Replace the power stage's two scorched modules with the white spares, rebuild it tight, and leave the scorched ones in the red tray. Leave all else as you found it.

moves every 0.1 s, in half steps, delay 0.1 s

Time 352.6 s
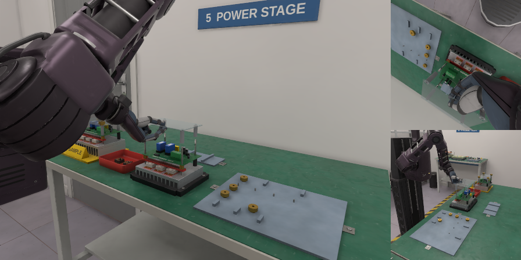C514 R478540417576496565504600502000t513533604i520544605m506544604r491536547l482535543e480466376

R498508499
R498506499
R498506499
R497504501
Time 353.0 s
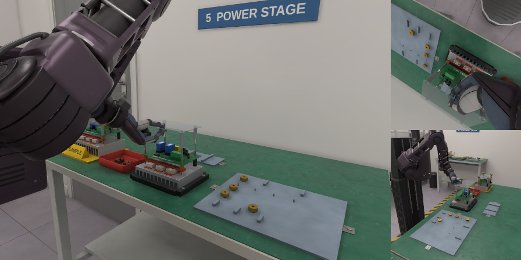C514 R478542417576494565505600503000t513533604i520544605m506544604r491536547l482535543e477466378

R497504501
R500504500
R498504499
R498504499
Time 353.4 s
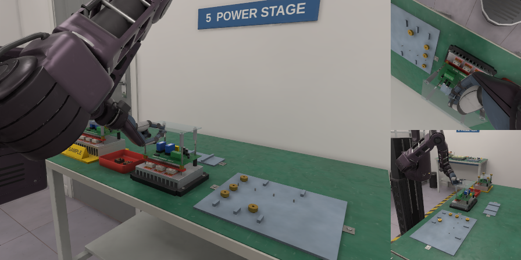C514 R478543417575494565505600503000t513533604i520544605m506544604r491536547l482535543e477467378

R498506499
R498506499
R498506499
R498506499
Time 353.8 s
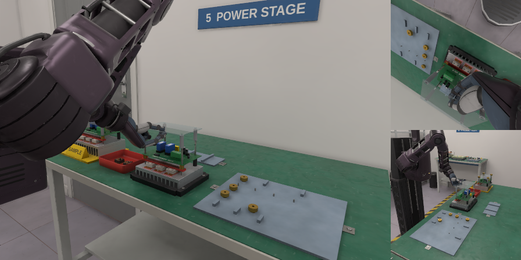C514 R478544417575494565505600503000t513534604i520544605m506544604r491536547l482535543e477468379

hold
hold
R497500501
hold
hold
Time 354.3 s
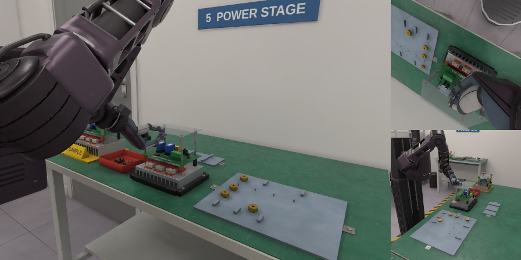C514 R478545417576494565505600503000t513534604i520544605m506544604r491536547l482535543e477469380

hold
R500500500
R499502502
hold
R496502500e490498501
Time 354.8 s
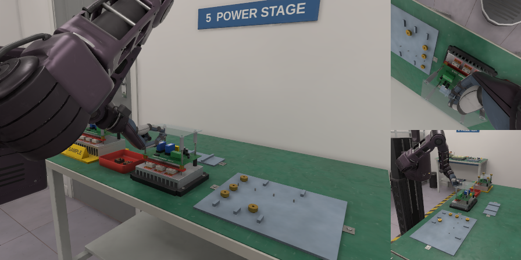C514 R478545417576494565505600503000t513534604i520544605m506544604r491536547l482535543e477469380

hold
R495500497
R498500496
hold
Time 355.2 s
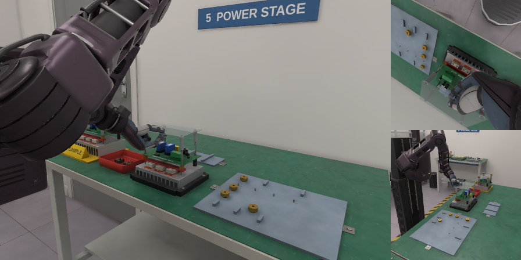C514 R478545417576494565505600503000t513534604i520544605m506544604r491536547l482535543e476469380

R501502498
hold
R502502501
hold
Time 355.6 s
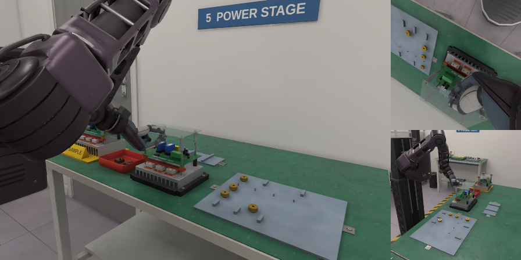C514 R478546416575494565505600503000t513534604i520544605m506544604r491536547l482535543e476469380

R499500502t502519491m499494498
hold
R496500502
R496502500
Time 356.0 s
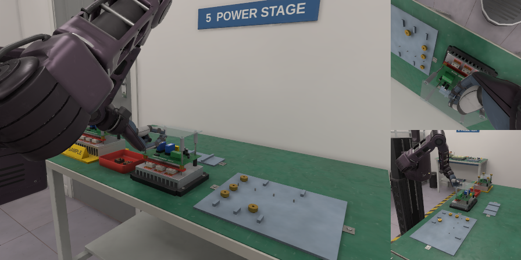C514 R478546417576494565505600503000t513534604i520544605m505545605r491536547l482535543e476469380

R497506498
R499508497
R500510500
R498510499
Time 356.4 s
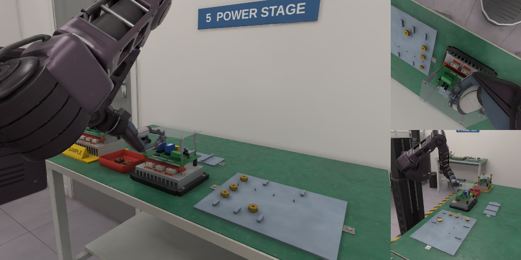C514 R478547417575494565505600503000t513534604i520544605m505545605r491536547l482535543e476470381

R498510499
R498510499e491506507
R498512499e491506507
R498512499e491506507
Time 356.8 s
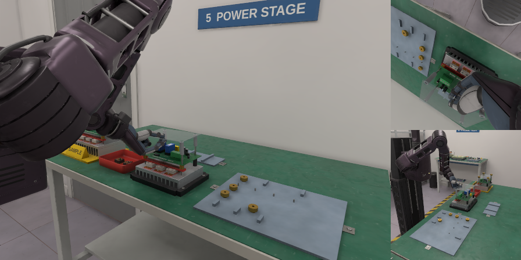C514 R478549417575494565505600503000t513534604i520544605m505545605r491536547l482535543e475472382

R498510499
R498510499t502518492m499492497
R498510499
R497510501
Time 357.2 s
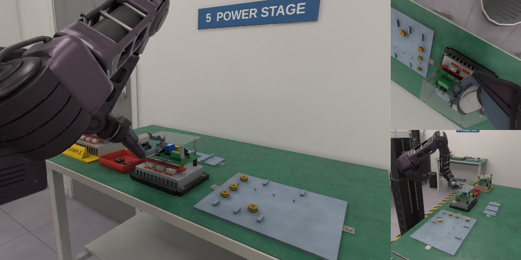C514 R478551417575494565505600503000t513534604i520544605m505545605r491536547l482535543e474473383

R497510501
R497510501t502514494i498494498m500495497
R498508499t500505498i499498499m500498499
Rt500499500i500501500m500501500
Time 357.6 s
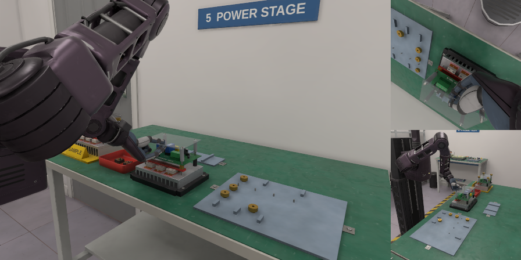C514 R478553417576494565505600503000t513534604i520544605m504544605r491536547l482535543e474475385

R497502501t500497500i501503500m500503500
Rt500496500i501505500m500505500
R498500499t500492500i500509500m500510500r500499503l500500501
Rt500494500i500507500m500507500l500498504
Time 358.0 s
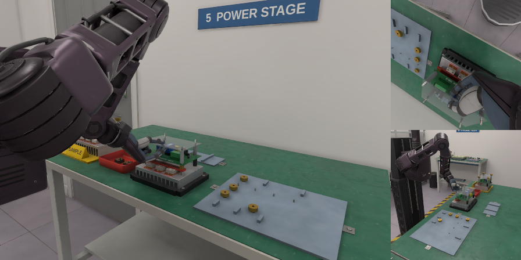C514 R478554417576494565505600503005t513530604i521548605m504548605r491536547l482535543e474475385

Ri499504500m501504500r500499506l500499503
Rl501498503
Rl501499503
Rr500500502
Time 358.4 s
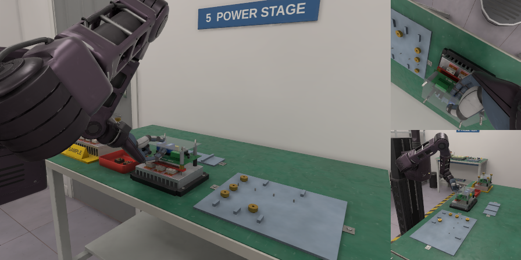C514 R478554416575494565505600503017t513525604i520554605m505554605r491534552l481534546e474475385

hold
Rr500500501l500500501
Rr500500501l500500501
R495498492e486494501
R484496479m500502500e469488501
R477490468m500501500e462482498
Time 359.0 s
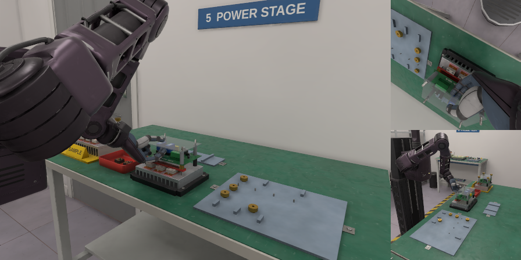C514 R478554416576494565505600503017t513524604i520554605m505554605r491534555l482532550e473475385

R475484464e465478493
R479472469m500499500e473470486
R484462476e487464478
R489464487e497468477
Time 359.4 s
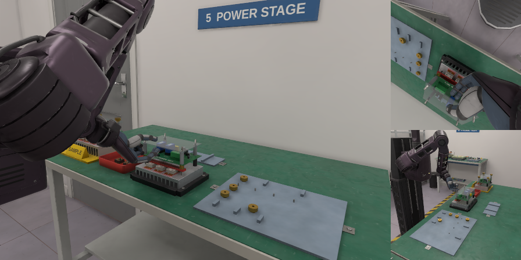C514 R474551410575494566505600503018t513524604i520554605m505555605r491534555l482532550e466471384

hold
hold
R500500500
hold
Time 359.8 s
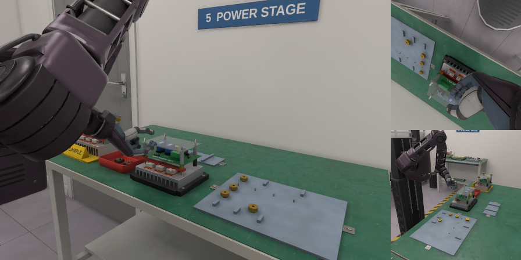C514 R472547408575494565505600503017t513524604i520554605m505554605r491534555l482532550e466467381

R500496500502502501500t500494500i500506500m500507500
R503480502504510509500e527488486
R511464504509518517500m500505500e553478469
R526460506513524526500e580480459
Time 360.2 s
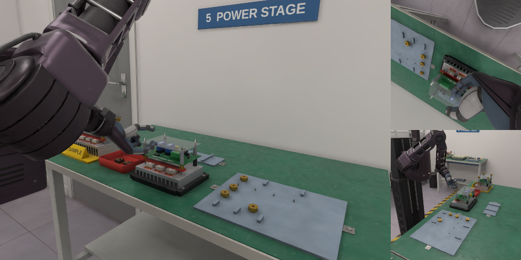C514 R473544408578496562501600505028t513519604i520559605m505560605r491534555l482532550e468466380

R543466509517530531500e585482450
R565468515520540540500e583472435
R581470520526550550500e588478422
R588476520529554557500
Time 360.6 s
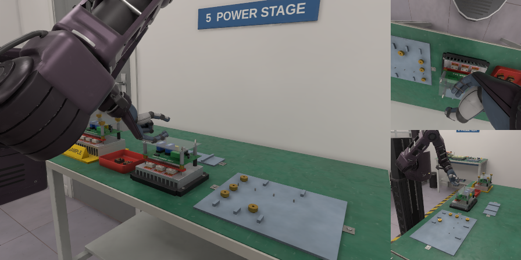C514 R481539410588507547484598516029t513519604i520560605m505561605r491534555l482532550e483461370

R591488519531556558500
R593504520530558559500
R592514522531560562500e603560436
R593522520532562563500e599576438
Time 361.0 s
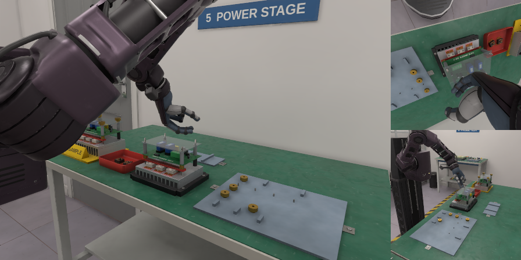C514 R501538413590542512458577549029t513519604i520560605m505561605r491534555l482532550e503464355

R592524517533562562500
R584526515529556557500
R573528513526550550500
R561540511527548549500
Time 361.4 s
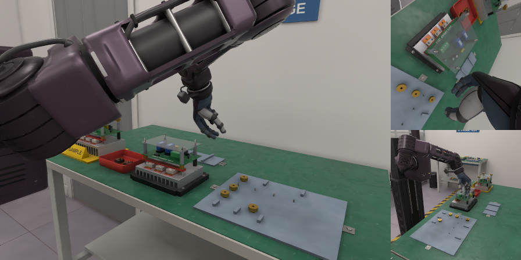C514 R517543415570571492458549576029t513519604i520560605m505561605r491534555l482532550e520478344

R558556509528550551500
R559570507528554554500
R559576507528554554500e527570470
R554572507526548550500e521566476
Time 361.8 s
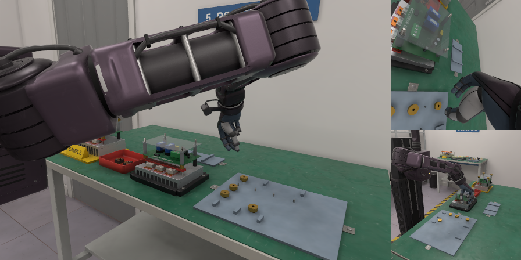C514 R528554417536592489476521595029t513519604i520560605m505561605r491534555l482532550e527491337

R546564504522540541500e516558481
R537548504517530531500
R527536502513522522500
R513520501507512511500
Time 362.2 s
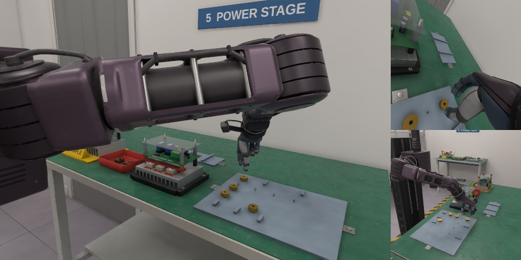C514 R538568419503600498502502600029t513519604i520560605m505561605r491534555l482532550e531502334

hold
hold
hold
hold
hold
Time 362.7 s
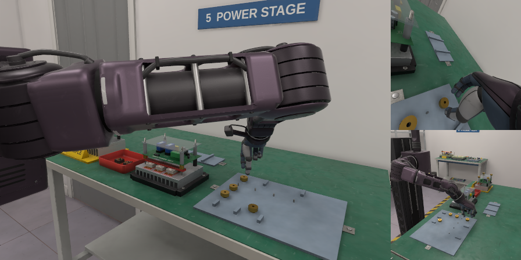C514 R539570419500600500506500600029t513519604i520560605m505561605r491534555l482532550e531505333

hold
R496498500
hold
R496498500
hold
R497498501
hold
R496506500
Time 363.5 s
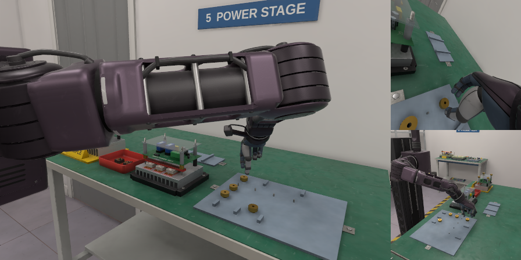C514 R539570419500600500506500600029t513519604i520560605m505561605r491534555l482532550e531505333

R492520498
R491532499
R493532500
R496524500
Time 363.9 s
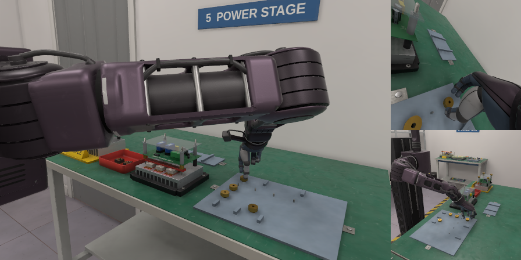C514 R538574419500600500506500600029t513519604i520560605m505561605r491534555l482532550e531506334

hold
hold
hold
Rt500504500i500491500m500495500
hold
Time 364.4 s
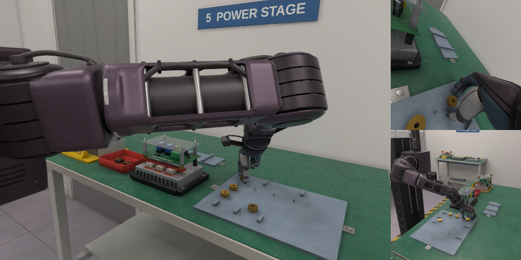C514 R537576419500600500506500600029t513519604i520560605m505561605r491534555l482532550e531508334

Rt500504500i500496500m500495500
Rt500503500i500498500m500495500
Rt500503500
Rt500504500
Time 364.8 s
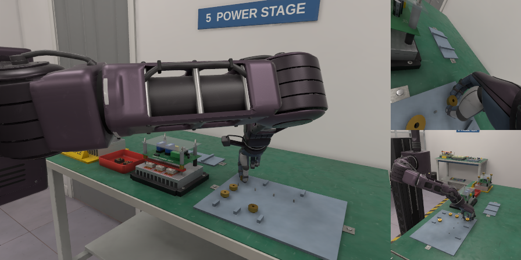C514 R537576419500600500506500600019t513522604i520553605m505554605r491534555l482532550e531508334

Rt500503499m500499499
Rt501508498i499496499m500496498r500500498l501501499
Rt501513496i499493498m500493497l501500498
Rt501513496r500500498l501500498
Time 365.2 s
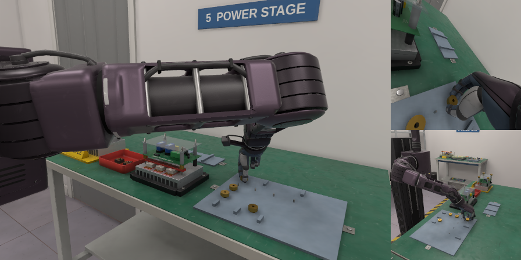C514 R537576419500600500506500600016t513524604i520552605m505553605r491534555l482533550e531508334

Rt501514496i499493498m499493497r500500498l501500498
Rr500500498l501500498
Rr500500498l500500498
Rt501513496r500500498l500500498
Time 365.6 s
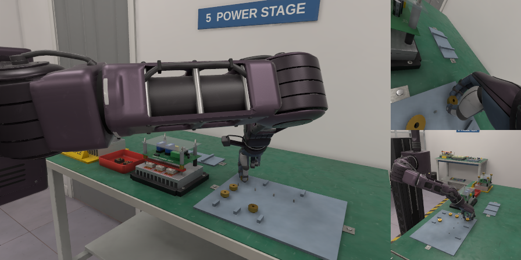C514 R537576419500600500506500600014t513525604i520551605m505552605r491534552l483533547e531508334

hold
R498496499r500500498l500501498
R498480499
R495460501500502500500
R480444507500504500500r500501498l500501499e497466494
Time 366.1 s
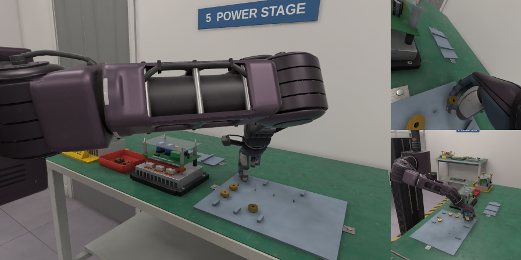C514 R538576419500600500506500600014t513525604i520551605m505552605r492534549l482534544e531507334

R463438511500506500500e494454503
R442430519500508500500e490450508
R429426525500510500500e487450518
R420424529500510500500e483448525
